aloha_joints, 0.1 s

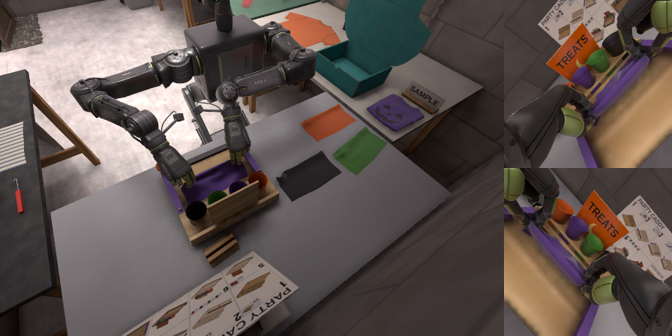R joints 82 91 -74 117 83 -56 13, 442 -389 75, 11 -1 -99, 96 26 10, 0, tips 17 43 122, 24 57 125, 6 55 124, -10 43 56, -22 41 51. L joints 101 -12 -92 85 58 -81 84, 444 -208 75, 10 0 -99, -95 29 -10, 0, tips 17 -43 122, 23 -58 124, 6 -56 124, -10 -43 56, -22 -42 51. Torso joints 238. Base. Camera 874 -416 725, -47 30 -83, 53 85 1
[1.758, -0.209, -1.606, 1.481, 1.013, -1.422, 1.458, 0.00, 0.017, -0.043, 0.122, 0.023, -0.058, 0.124, 0.006, -0.056, 0.124, -0.010, -0.043, 0.056, -0.022, -0.042, 0.051, 1.439, 1.588, -1.287, 2.041, 1.450, -0.979, 0.229, 0.00, 0.017, 0.043, 0.122, 0.024, 0.057, 0.125, 0.006, 0.055, 0.124, -0.010, 0.043, 0.056, -0.022, 0.041, 0.051, 0.238, 0.000, 0.000, 0.000]

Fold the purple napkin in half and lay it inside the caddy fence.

[1.742, -0.216, -1.622, 1.526, 0.986, -1.444, 1.505, 0.00, 0.017, -0.049, 0.120, 0.023, -0.053, 0.123, 0.006, -0.053, 0.122, -0.011, -0.044, 0.055, -0.022, -0.042, 0.051, 1.417, 1.639, -1.311, 2.093, 1.427, -0.923, 0.242, 0.00, 0.016, 0.049, 0.119, 0.023, 0.051, 0.123, 0.006, 0.053, 0.122, -0.010, 0.042, 0.056, -0.021, 0.041, 0.051, 0.239, 0.000, 0.000, 0.000]
